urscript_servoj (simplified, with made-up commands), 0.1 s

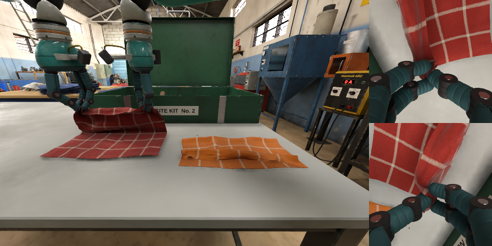R joints 122 22 -78 71 89 -87 49, 536 102 95, 9 0 -100, 89 45 8, 0, tips 0 -6 144, 12 6 146, -12 6 146. L joints 104 81 -72 104 -88 83 -153, 534 285 95, 8 1 -100, -93 35 -7, 0, tips 0 5 143, 12 -7 145, -12 -3 144. Torso joints 369. Base. Head 0 20. Camera 186 0 172, 94 0 -34, 0 -100 0
right: servoj([2.1217, 0.3792, -1.3553, 1.2318, 1.5615, -1.5231, 0.8468])
right: rq_move(255)
right: set_thumb([0.000, -0.006, 0.144])
right: set_index([0.012, 0.006, 0.146])
right: set_middle([-0.012, 0.006, 0.146])
left: servoj([1.8173, 1.4064, -1.2616, 1.8170, -1.5274, 1.4560, -2.6618])
left: rq_move(255)
left: set_thumb([0.000, 0.005, 0.143])
left: set_index([0.012, -0.007, 0.145])
left: set_middle([-0.012, -0.003, 0.144])
set_torso([0.369])
set_base([0.000, 0.000, 0.0000])
set_head([0.0004, 0.3483])

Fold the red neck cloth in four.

right: servoj([2.0951, 0.3921, -1.3556, 1.3046, 1.5563, -1.5146, 0.8600])
right: set_thumb([0.000, 0.000, 0.141])
right: set_index([0.012, 0.000, 0.143])
right: set_middle([-0.012, 0.000, 0.144])
left: servoj([1.7886, 1.4305, -1.2654, 1.8779, -1.5317, 1.4397, -2.6830])
left: set_thumb([0.000, -0.002, 0.140])
left: set_index([0.012, 0.000, 0.142])
left: set_middle([-0.012, 0.001, 0.142])
set_base([0.000, 0.000, -0.0001])
set_head([0.0021, 0.3492])
